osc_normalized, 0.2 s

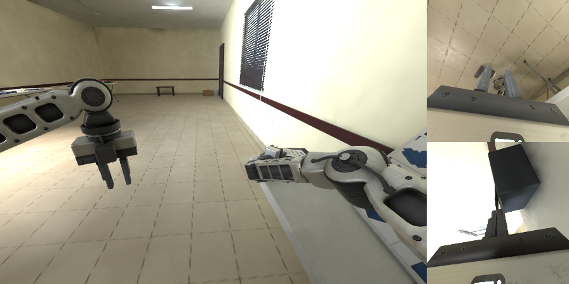R 709 -303 85, 66 -75 -8, -6 6 -100, 0. L 444 233 161, 0 0 -100, 42 -91 0, 28. Base. Camera 132 -1 412, 91 -1 -42, -1 -100 0

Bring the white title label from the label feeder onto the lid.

[-0.002, 0.009, 0.157, 0.000, 0.000, 0.000, 1.00, 0.000, 0.000, 0.000, 0.000, 0.000, 0.000, 0.49, 0.000, 0.000, 0.000]
